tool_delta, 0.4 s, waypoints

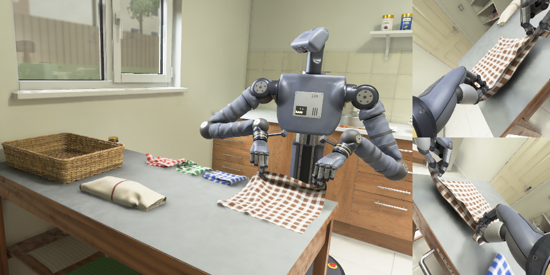R 246 394 1217, -3 98 -21, -14 -21 -97, 0, tips 20 49 121, 22 59 126, 7 49 123, -11 43 56, -22 42 51. L 433 393 1086, -17 98 -12, 80 21 57, 0, tips 20 -51 121, 28 -56 126, 5 -39 118, -11 -43 56, -22 -42 51. Base. Camera 463, 1 21 98, 100 -4 0

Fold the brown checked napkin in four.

R500508468499499499500t500525485i498478490m498489493r500500500l501499501 L499493469501499500500t500476485i492521490m500501498r501501500l501501500 B500500500
